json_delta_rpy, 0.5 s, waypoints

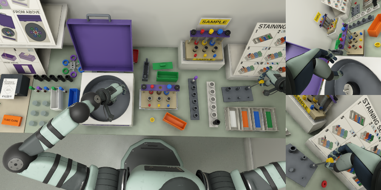R 545 -503 153, 0 0 -100, 100 1 0, 13, tips 14 25 105, 20 49 106, 5 50 106, -8 36 48. L 427 200 214, -1 -1 -100, -78 63 0, 36, tips 12 -15 104, 20 -63 106, 5 -64 106, -8 -34 55. Base. Camera 228 81 1036, 25 1 -97, 4 -100 0

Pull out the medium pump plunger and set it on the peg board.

{"right": {"position": {"x": 0.5, "y": 0.3, "z": -3.4}, "grip": 0.00, "thumb": {"thumb_x": 0.6, "thumb_y": 10.8, "thumb_z": -2.9}, "index": {"index_x": -1.3, "index_y": -5.7, "index_z": -1.8}, "middle": {"middle_x": -0.3, "middle_y": -4.3, "middle_z": -1.9}, "ring": {"ring_x": 0.0, "ring_y": 0.1, "ring_z": 0.0}}, "left": {"position": {"x": 0.2, "y": 0.3, "z": -0.1}, "rotation": {"roll": -0.1, "pitch": 0.0, "yaw": 0.0}, "grip": 0.44, "thumb": {"thumb_x": 0.2, "thumb_y": 0.3, "thumb_z": 0.0}, "index": {"index_x": 0.0, "index_y": 0.1, "index_z": 0.0}, "middle": {"middle_x": 0.0, "middle_y": 0.1, "middle_z": 0.0}, "ring": {"ring_x": 0.0, "ring_y": 0.0, "ring_z": 0.1}}}
